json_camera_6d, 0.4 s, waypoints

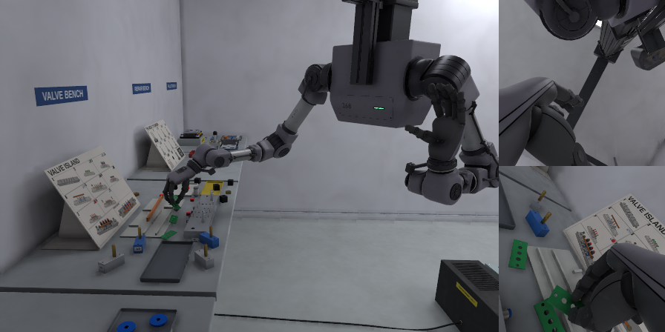R -290 134 1368, -25 95 20, -78 -7 -63, 10, tips 15 32 125, 21 54 125, 5 60 127, -12 42 57, -28 39 52. L 406 -136 826, -71 -53 -46, -57 82 -7, 96, tips 15 12 123, 26 -105 124, 5 -106 125, -16 -106 122, -40 -102 103. Base. Camera 545, 1 -97 -24
{"right": {"position": [-0.290, 0.134, 1.368], "rotation": [0.580, 0.315, -0.751, -0.775, -0.070, -0.628], "gripper": 0.010, "thumb": [0.015, 0.032, 0.125], "index": [0.021, 0.054, 0.125], "middle": [0.005, 0.060, 0.127], "ring": [-0.012, 0.042, 0.057], "little": [-0.028, 0.039, 0.052]}, "left": {"position": [0.406, -0.136, 0.826], "rotation": [-0.412, -0.218, 0.885, -0.573, 0.817, -0.066], "gripper": 0.096, "thumb": [0.015, 0.012, 0.123], "index": [0.026, -0.105, 0.124], "middle": [0.005, -0.106, 0.125], "ring": [-0.016, -0.106, 0.122], "little": [-0.040, -0.102, 0.103]}, "base": [0.000, 0.000, 0.000]}

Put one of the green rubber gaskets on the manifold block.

{"right": {"position": [-0.235, 0.133, 1.374], "rotation": [0.894, 0.169, -0.414, -0.435, 0.110, -0.894], "gripper": 0.000, "thumb": [0.016, 0.041, 0.122], "index": [0.021, 0.054, 0.124], "middle": [0.005, 0.052, 0.123], "ring": [-0.011, 0.041, 0.058], "little": [-0.027, 0.039, 0.053]}, "left": {"position": [0.406, -0.135, 0.825], "rotation": [-0.413, -0.219, 0.884, -0.574, 0.816, -0.065], "gripper": 0.096, "thumb": [0.015, 0.012, 0.123], "index": [0.026, -0.105, 0.124], "middle": [0.005, -0.106, 0.125], "ring": [-0.016, -0.106, 0.122], "little": [-0.040, -0.102, 0.103]}, "base": [0.000, 0.000, 0.000]}
